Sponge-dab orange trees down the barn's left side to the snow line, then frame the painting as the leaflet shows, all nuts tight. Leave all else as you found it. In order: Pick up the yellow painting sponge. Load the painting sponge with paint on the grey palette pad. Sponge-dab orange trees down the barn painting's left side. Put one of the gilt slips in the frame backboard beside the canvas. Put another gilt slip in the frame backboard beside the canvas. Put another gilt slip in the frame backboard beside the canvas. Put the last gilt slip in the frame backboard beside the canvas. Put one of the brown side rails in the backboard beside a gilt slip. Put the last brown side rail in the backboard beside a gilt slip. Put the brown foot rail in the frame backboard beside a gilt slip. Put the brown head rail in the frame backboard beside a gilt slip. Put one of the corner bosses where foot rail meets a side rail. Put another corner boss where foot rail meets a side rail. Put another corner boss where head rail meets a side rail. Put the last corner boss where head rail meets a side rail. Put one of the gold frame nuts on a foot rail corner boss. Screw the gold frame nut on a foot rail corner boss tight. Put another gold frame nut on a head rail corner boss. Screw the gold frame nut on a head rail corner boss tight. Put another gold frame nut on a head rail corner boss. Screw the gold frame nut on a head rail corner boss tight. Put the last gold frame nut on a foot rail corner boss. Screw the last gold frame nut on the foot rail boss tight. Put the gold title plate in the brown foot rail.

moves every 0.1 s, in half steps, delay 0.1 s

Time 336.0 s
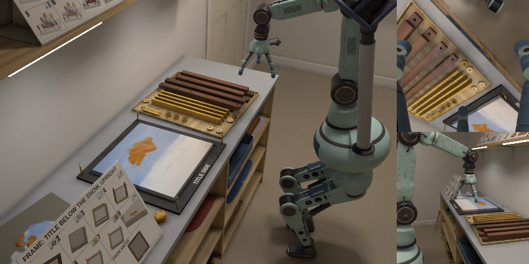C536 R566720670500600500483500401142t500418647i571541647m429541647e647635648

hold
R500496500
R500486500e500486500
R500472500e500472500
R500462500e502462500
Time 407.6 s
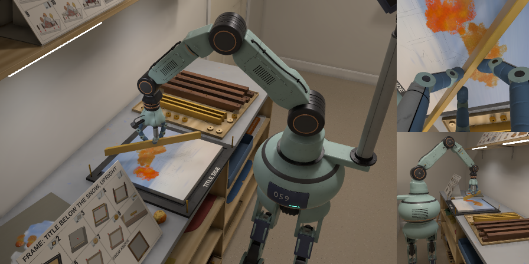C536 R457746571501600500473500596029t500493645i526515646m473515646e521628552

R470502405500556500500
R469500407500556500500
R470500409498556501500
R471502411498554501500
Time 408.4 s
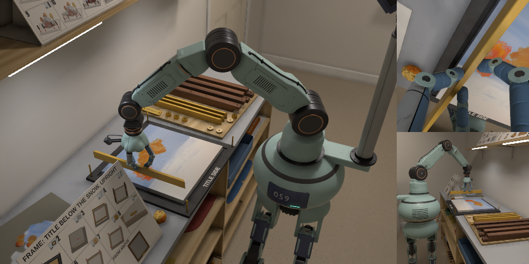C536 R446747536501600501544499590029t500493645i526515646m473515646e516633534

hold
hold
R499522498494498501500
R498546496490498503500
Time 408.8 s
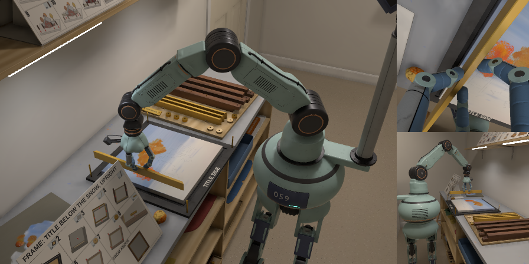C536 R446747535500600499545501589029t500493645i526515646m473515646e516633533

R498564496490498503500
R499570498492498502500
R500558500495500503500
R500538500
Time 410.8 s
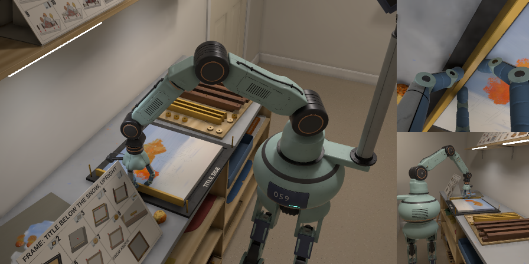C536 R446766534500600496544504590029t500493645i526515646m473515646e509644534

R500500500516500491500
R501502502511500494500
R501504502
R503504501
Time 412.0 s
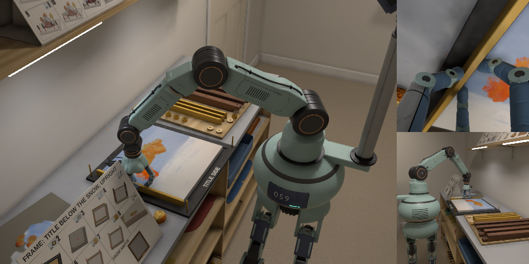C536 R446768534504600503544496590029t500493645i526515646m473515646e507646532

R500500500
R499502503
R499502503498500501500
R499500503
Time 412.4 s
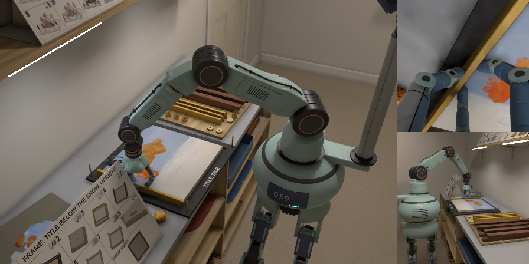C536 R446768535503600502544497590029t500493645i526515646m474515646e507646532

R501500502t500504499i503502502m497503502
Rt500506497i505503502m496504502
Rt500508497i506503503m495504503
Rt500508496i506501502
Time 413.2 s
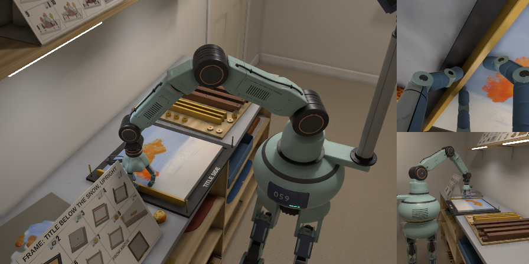C536 R446768535502600501544498590047t500490644i535521647m463523649e508645532

Rt500492502i505503498m498500497
Rt500496502i499502499m504498499
Ri492500500m506497501
Rt500501501i492498502
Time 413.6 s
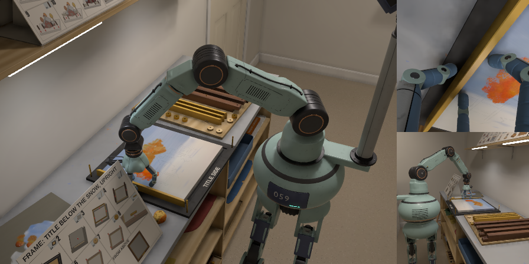C536 R446768535503600501544498590056t500482646i539524645m462523646e507646532

Ri492497502
Ri494497502
Ri493495502
Ri493494501
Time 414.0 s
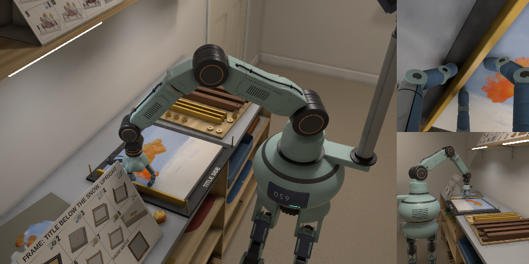C536 R446767535502600501544498590049t500483647i533522648m465521647e508645532

Ri495494499
R502502499i497495498
R502480499i503499498
R500452504i506502498
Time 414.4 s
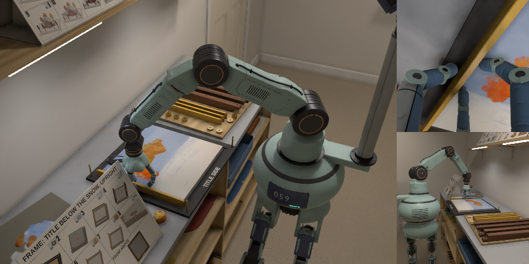C536 R446767535503600501544498590045t500483647i529517647m465521647e508645532

R504424520i505503499
R511414540i503503500
R523442574500502500500m499500500
R531476606i501501501
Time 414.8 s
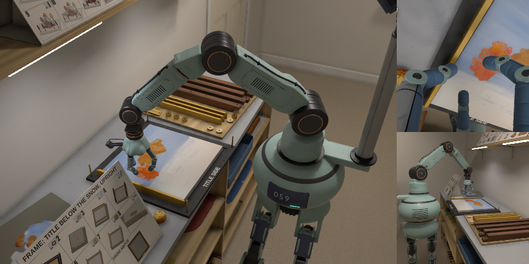C536 R448751541502600501544498590049t500483647i534520646m465521647e514636535

R534496620
R535500622500500500500i501500500
R534502620
R534502620500502500500
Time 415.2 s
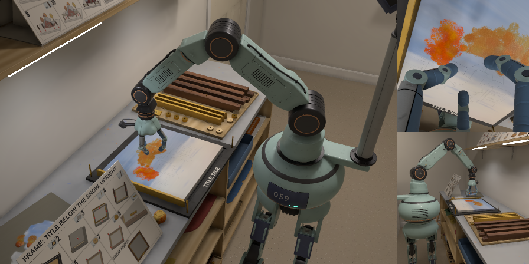C536 R455750568502600500545499589050t500483647i535521647m465521647e517631548

R534502620
R536502619
R536500619
R534500620
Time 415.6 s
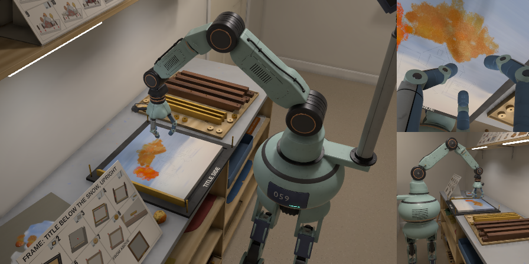C536 R463750594502600499546500589050t500483647i536521647m465521647e520631562

R535502622503502501500
R535502622
R536500619500502500500
R537500621
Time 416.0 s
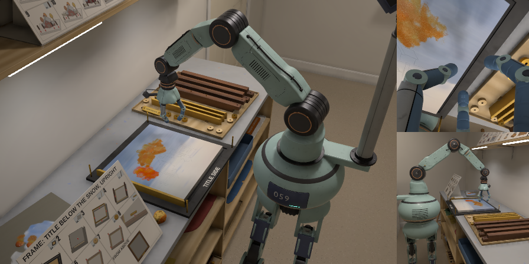C536 R471750621501600500547500589050t500483647i536521647m465521647e523634577

R535502622
R534502620
R535502618
R533502610501502502500
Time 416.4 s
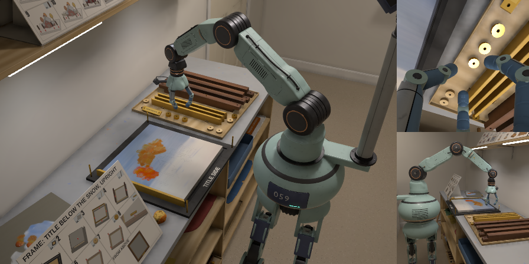C536 R479751648501600499547500588050t500483647i536521647m465521647e528642592

R526500588
R517500559
R509500529
R502500508
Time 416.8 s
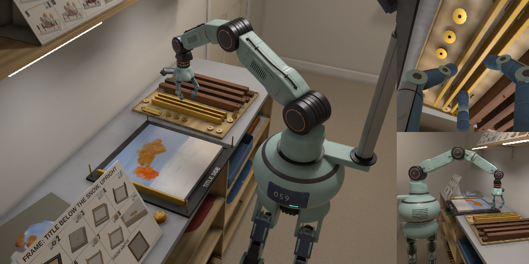C536 R484751665501600499548501588050t500483647i536521647m465521647e531651603

hold
hold
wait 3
R499500498
hold
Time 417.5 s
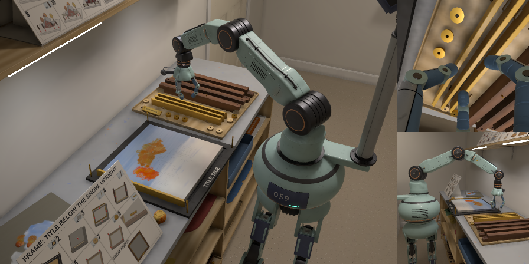C536 R484751666501600499548500588050t500483647i536521647m465521647e532651604

hold
hold
Rt500504500
hold
hold
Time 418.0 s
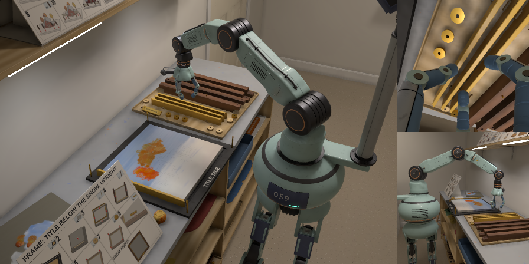C536 R484751665501600499548500588049t500485647i536521647m465521647e531651604

hold
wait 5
R501530497
R502558495
R500568496502500499500
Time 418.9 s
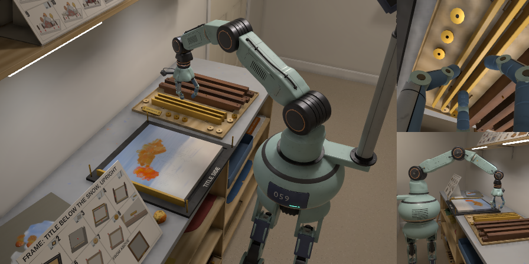C536 R484753665501600499548501588048t500487647i536521647m465521647e531652604

R501566497
R502552499
R500534500
R500516500
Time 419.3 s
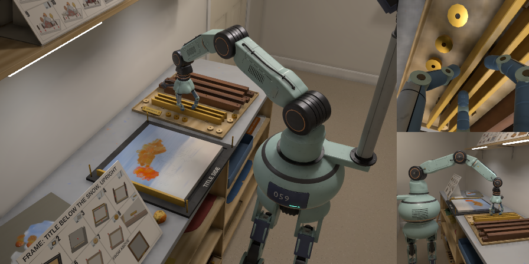C536 R484767664501600500548500588048t500487647i536521647m465521647e529659606

hold
hold
Rt500509498i492495500m508495500
hold
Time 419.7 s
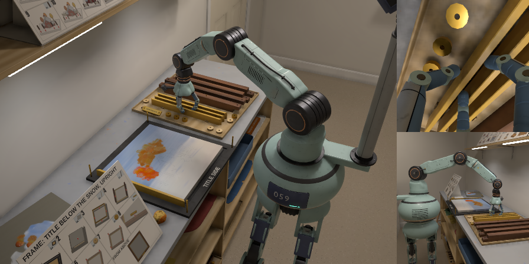C536 R484769664501600500548500588047t500487647i535521647m465521647e529660606

hold
Rt500503499i496498500
Rt500504498i496497500m503497499
Rt500506497i495496499m503496498
Ri495494499m503494498
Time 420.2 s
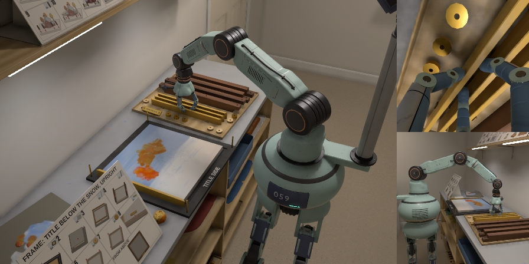C536 R484769664501600500548500588031t500494645i528517647m472517647e529660606

Rt500506497i496494498m503494497
Ri498493498m502493498
Ri500493498
hold
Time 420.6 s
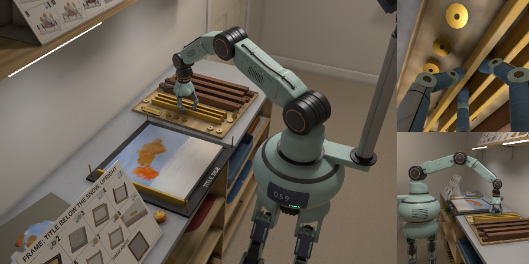C536 R484769664501600500548500588029t500494645i526516647m473516646e529660606

hold
R500474500
R497444499
R495414496500496500500
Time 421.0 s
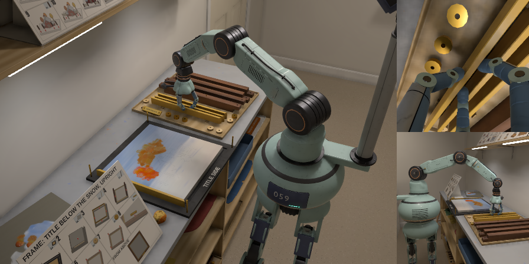C536 R484765665501600500548500588029t500494646i527515646m473516646e529659606

R491402487500490500500
R470420462500474500500
R446452436500458500500
R433478425499450498500
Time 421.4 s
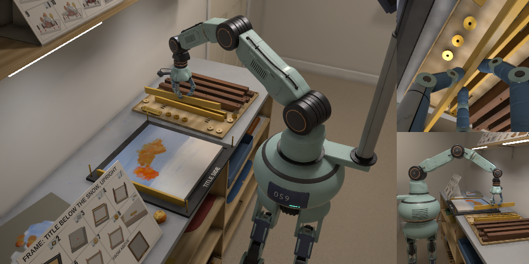C536 R479747659500600500534499594029t500494646i527515646m473516646e530647600

R429494421499446498500
R430502420498444501500
R432504419498444501500
R431502421500446500500
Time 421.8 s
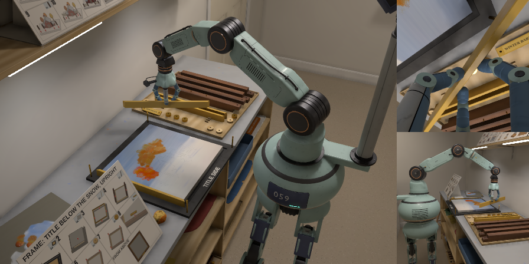C536 R462746639501600500488500599029t500494646i527515646m473516646e521646588

R430502420500446500500
R430502420498446501500
R430502420498444501500
R430502420498444501500
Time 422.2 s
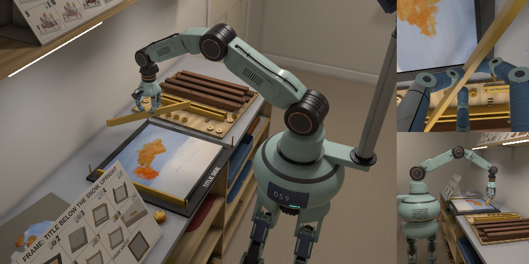C536 R447746621501600500448500586029t500494646i527515646m473516646e514649579

R430502420498446501500
R431504421500446500500
R435502424500448500500
R446502436498458501500
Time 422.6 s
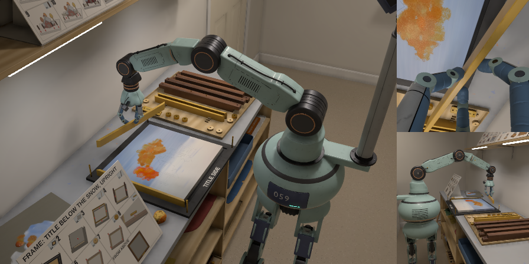C536 R433747605501600500421501561029t500494646i527515646m473516646e508655572

R461502455498470501500
R480500477500484500500
R494500494501494502500
hold
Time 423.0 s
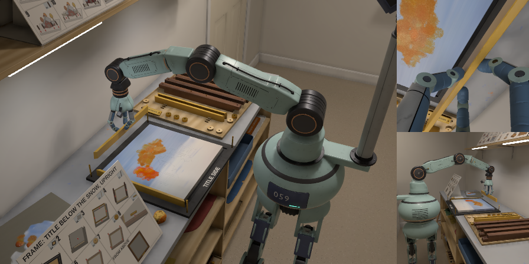C536 R426747597501600500411501545029t500494646i527515646m473516646e504661568

hold
hold
hold
R497520504497502495500
R494544506495502491500
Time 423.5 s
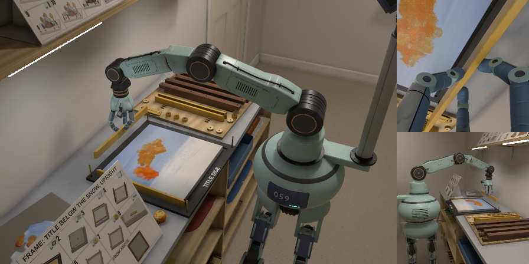C536 R426747597501600500410500544029t500494646i527515646m473516646e504661567

R491566505495502491500
R495574503
R498558501499500498500
R500538500
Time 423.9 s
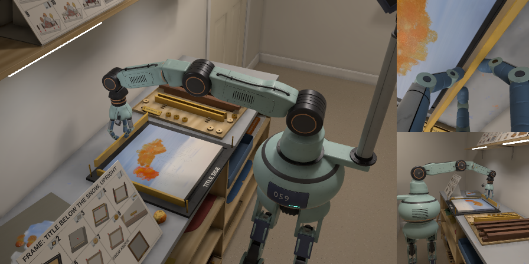C536 R425760598506600497411507546029t500494646i527515646m473516646e501677570

R500526500
R500520500501500502500
R498510501
hold
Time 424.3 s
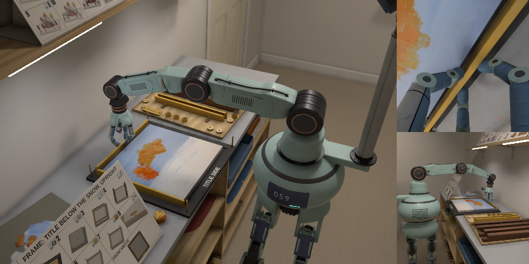C536 R425767598506600498411507545029t500494646i527515646m473516646e500682571

hold
R500500500
R500502500
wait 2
R501498502499500498500
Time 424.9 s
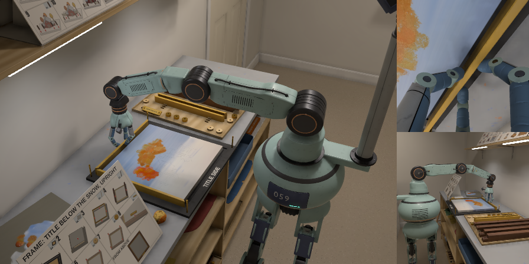C536 R425767598506600498411507545029t500494646i527515646m473516646e500683571

R503494501
R504496500497500499500
R508498498496500500500
R508500498
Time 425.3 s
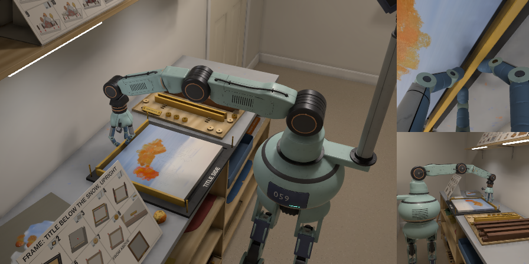C536 R426767598507600497411508545029t500494646i527515646m473516646e500683571

R505500497
R502502499499500498500
R500504500
R501504502
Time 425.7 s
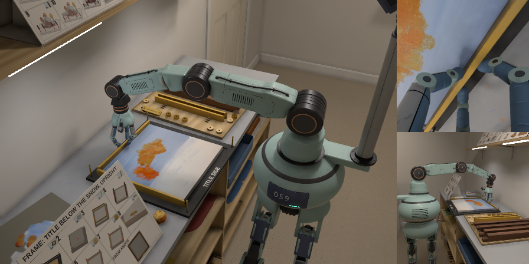C536 R427767598507600495411509545029t500494646i527515646m473516646e500681571

R501502502
R499502498
R498502496501500502500
R498500501
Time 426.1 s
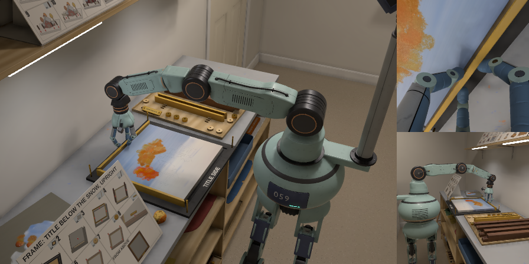C536 R427768598508600495411509545029t500494646i527515646m473516646e500682572

R500500504
R498502501
R496502497
hold
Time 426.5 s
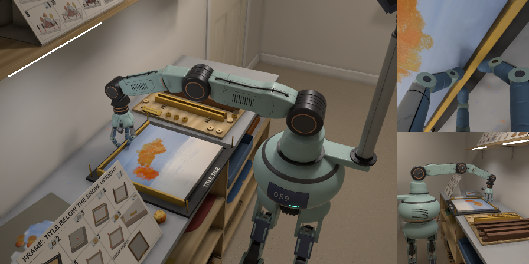C536 R426768598507600495411508545029t500494646i527515646m473516646e500682571

R501500502
R503500501501500497500
hold
hold
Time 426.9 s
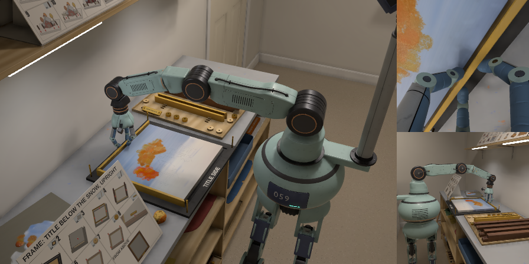C536 R426768598508600496411509545029t500494646i527515646m473516646e500683571

hold
Rt500491499i510506500m490506500
Rt500492499
Rt500492498i510506500m490506500
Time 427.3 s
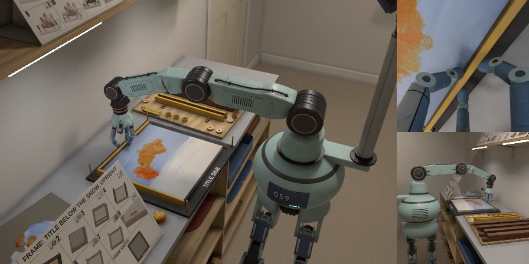C536 R426768598508600496411509545033t500492645i528516646m472516646e500683571

Rt500492501
Rt500496502i501501500m499500500
Ri499500501m501499501
Rt500501501
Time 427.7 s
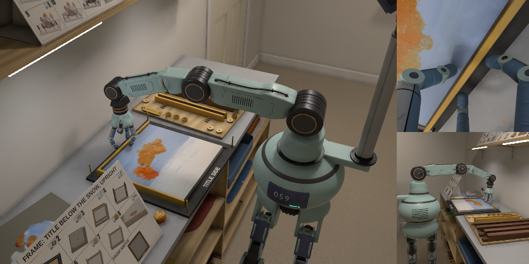C536 R426768598508600496411509545053t500482646i537521647m463521646e500683571

hold
Ri499499500
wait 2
R500476500
R504448503500502500500
R515422515500510500500
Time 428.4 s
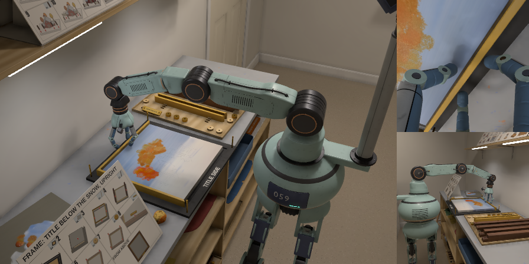C536 R426766598508600496411509545051t500482646i536521647m464521647e500682571

R530412534503520501500
R553440562504538500500
R572478586504554500500
R582496599504560500500
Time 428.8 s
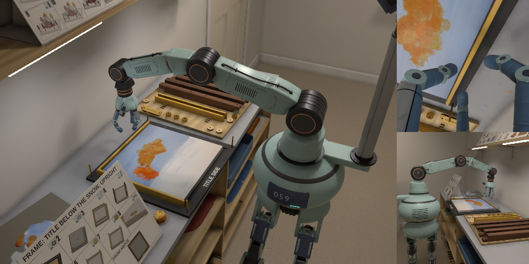C536 R433751606507600496420508560051t500482646i536520647m464521647e505664574

R585500599504562500500
R584500598504560500500
R583500596504560500500
R583502596504562500500
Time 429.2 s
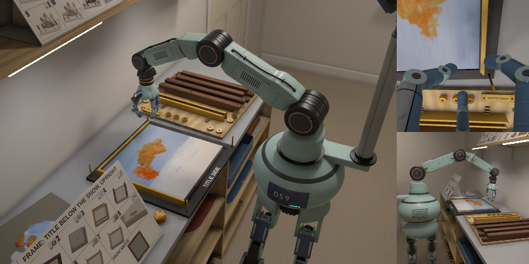C536 R452750627505600497456505590051t500482646i536520647m464521647e514653584

R583502596504560500500
R582500599504560500500
R584500598503560501500
R582502594504558503500
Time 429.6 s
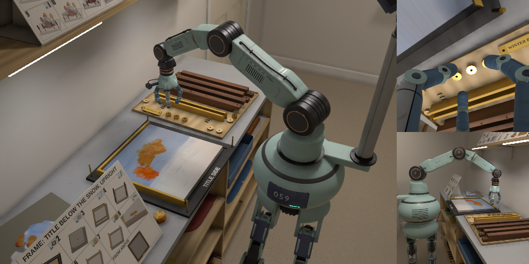C536 R470750649503600498502502600051t500482646i536520647m464521647e524650595

R576502588504556503500
R559502570503544501500
R544502551502530499500
R522500527502516499500
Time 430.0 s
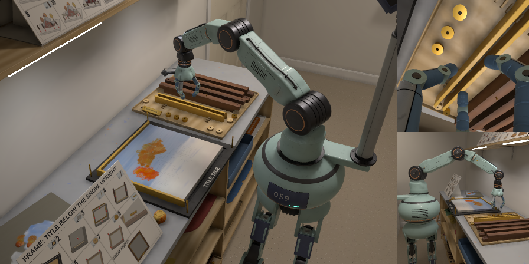C536 R486751668500600499541501591051t500482646i536520647m464521647e533652605

hold
R500500500
hold
Rt500504500
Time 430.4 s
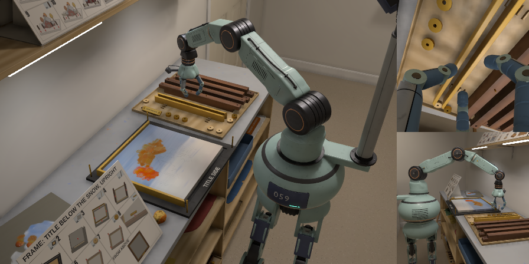C536 R489751671501600499548500588051t500482646i536520647m464521647e534652607

hold
hold
hold
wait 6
R499528498
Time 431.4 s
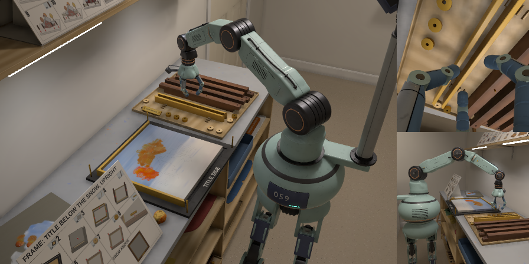C536 R489751671501600500547500588048t500486646i536520647m464521647e534652607

R495556496
R495568496
R496568497
R499552498
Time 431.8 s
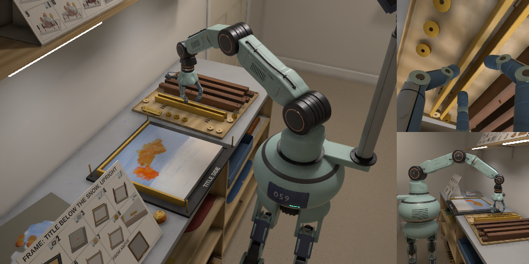C536 R488761671501600499547500588048t500486646i536520647m464521647e532658608

R500532500
R500516500
hold
hold
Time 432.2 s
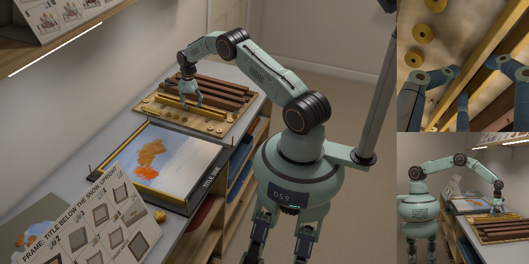C536 R488769671501600499547500588048t500486646i536520647m464521647e531663610

hold
Rt500509498i492496500m508495500
hold
hold
Rt500503500i497498500m504498500
